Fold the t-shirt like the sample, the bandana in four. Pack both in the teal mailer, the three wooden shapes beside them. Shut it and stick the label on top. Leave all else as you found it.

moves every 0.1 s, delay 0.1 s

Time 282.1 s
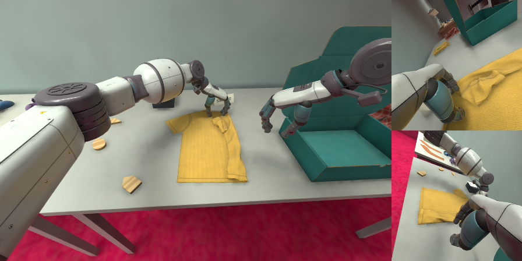C542 R566581340500600500418501557030t521533654i529583655m506583655e668525248 L528618412504600501402504480050t521477653i530407655m506407655e431551322 E495542

L500502500
L500502500
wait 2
L500502500t500502501i500498500m500498500
L501502500t500503501i500497500
L502502500i500497499
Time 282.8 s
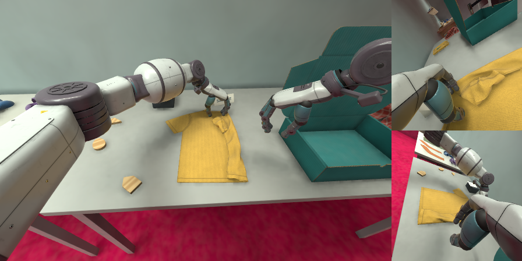C542 R566581340500600500418501557030t521533654i529583655m506583655e668525248 L528618412503600501402504480051t521477653i530407655m506406655e432551322 E495542

L502502501t500506500i500495499m500497500
L502502501t500503500i500499500m500499500
L502502501t500506500i500497501m500496500
L502502500i500500501m500499500
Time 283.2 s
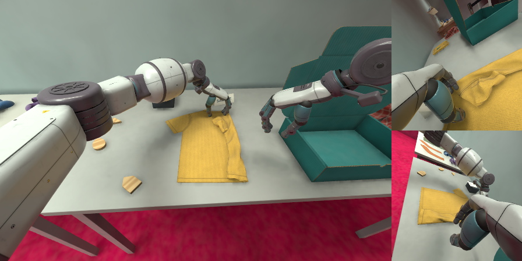C542 R566581340500600500418501557030t521533654i529583655m506583655e668525248 L529618412503600501402503481057t521481654i530403654m506404655e433551322 E495542

L502502500t501507499i500496500m500495500
L502502501t501504500i500498500m500499500
L502502501t501507499i500494499m500496499
L501502501t501504500i500496500m500499500
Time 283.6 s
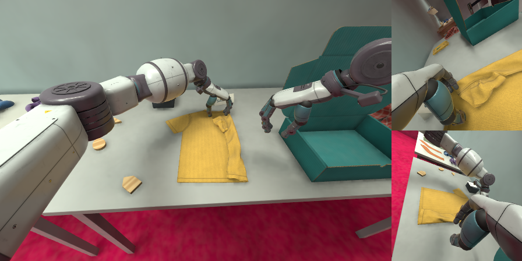C542 R566581340500600500418501557030t521533654i529583655m506583655e668525248 L530618412503600501402503481065t521486653i530401655m506400655e434551322 E495542

L501502501t501507500i500493500m500495500
L502502501t500504500i500496500m500498500
L502502501t500507500i500493500m500495500
L502502501t500505500i500496500m500498500
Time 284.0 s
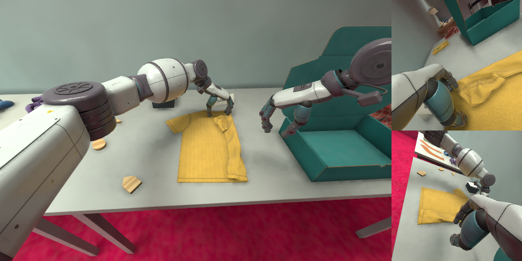C542 R566581340500600500418501557030t521533654i529583655m506583655e668525248 L531618413503600501402503481075t522491653i530394655m506397655e435551323 E495542

L502502501t500507500i500493500m500495500
L502502500i500496500m500497500
L502502500t500507499i500494499m500494500
L502502501m500497500
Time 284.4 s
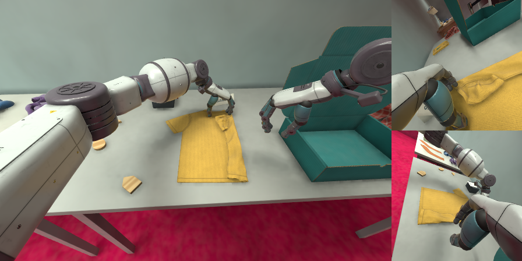C542 R566581340500600500418501557030t521533654i529583655m506583655e668525248 L532618413503600501402503481085t521495653i530388655m505392655e436551323 E495542

L502502501t500507499i500494499m500495500
L502501501
Lt500504500i500498500
L500502501
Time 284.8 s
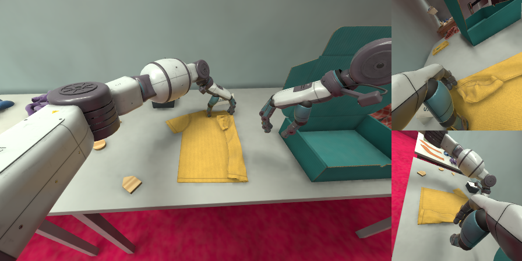C542 R566581340500600500418501557030t521533654i529583655m506583655e668525248 L533618413503600501402503481095t521501652i530383654m505387655e437551323 E495542

Lt500500501i500501501
Lt500499501i500503501
Lt500498501i500504501
Lt500495501m500501500
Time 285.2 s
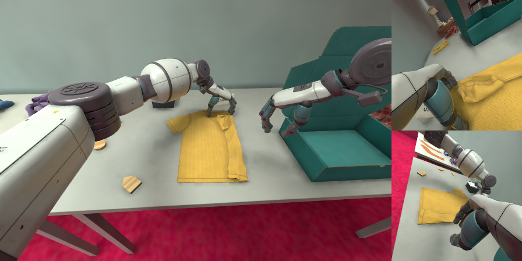C542 R566581340500600500418501557030t521533654i529583655m506583655e668525248 L533618413503600501402503480095t521501653i530385655m505387655e438551323 E495542

L499502500t500489501i500506501m500503500
Lt500483501i500509501m500505500
Lt501482500i500510500m500505499
Lt501487500m500504500
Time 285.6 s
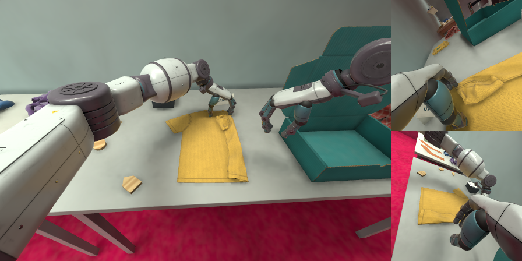C542 R566581340500600500418501557030t521533654i529583655m506583655e668526248 L533618413503600501402503480076t521489654i530393656m505391654e437551323 E495542

Lt500494499i500504499m500504500
Lt500497499i500504499m500506500
hold
Lt500499500m500505500
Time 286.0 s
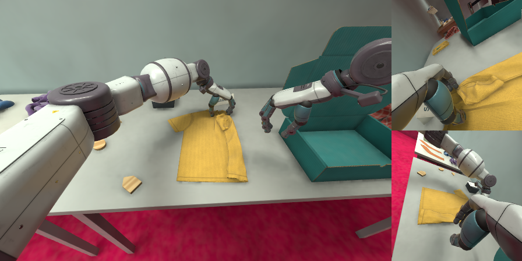C542 R566581340500600500418501557030t521533654i529583655m506583655e668525248 L533618413503600501402503481065t522484653i530399654m505397654e437551323 E495542

Lt500499500i500502500m500504500
hold
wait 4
L500499501t500500501
L500496501t500500501
